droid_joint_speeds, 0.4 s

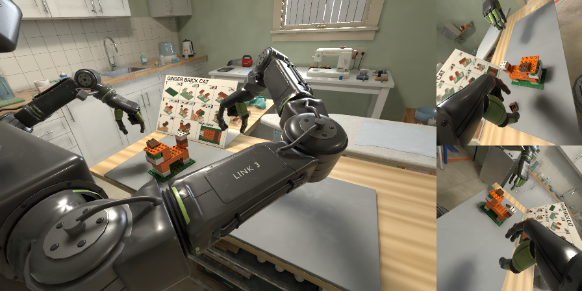R joints 95 33 -77 68 119 -84 -53, 539 -118 195, 0 1 -100, -3 100 1, 47, tips 15 16 124, 24 78 126, 6 77 125, -10 40 66, -22 39 59. L joints 63 67 -43 112 97 -78 -14, 435 252 156, 0 0 -100, -57 82 0, 29, tips 15 -16 125, 15 -78 125, 6 -44 74, -10 -40 66, -21 -39 59. Torso joints 372. Base. Camera 0 -407 490, 72 47 -51, 52 -86 -6

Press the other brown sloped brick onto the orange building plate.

[0.00, 0.02, 0.01, 0.01, 0.00, -0.01, 0.00, 0.52, 0.000, 0.000, 0.000, 0.000, -0.003, 0.000, 0.000, 0.000, 0.000, 0.000, 0.000, 0.000, 0.000, 0.000, 0.000, 0.01, -0.26, -0.02, -0.43, 0.26, -0.27, -0.87, 0.68, 0.000, 0.000, 0.000, 0.000, 0.000, 0.000, 0.000, 0.000, 0.000, 0.000, 0.000, 0.000, 0.000, 0.000, 0.000, 0.000, 0.000, 0.000, 0.000]
